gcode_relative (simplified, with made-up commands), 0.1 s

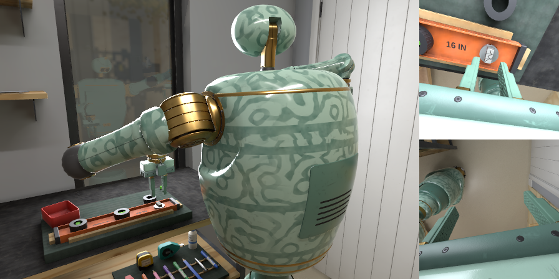R 176 -575 349, 0 0 -100, 0 -100 0, 110. L 407 155 105, 1 -1 -100, -3 -100 1, 32. Base. Camera -458 536 500, 80 -56 -21, -57 -82 0

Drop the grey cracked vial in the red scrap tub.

T2 G91 G1 X0.0 Y-0.2 Z-4.5
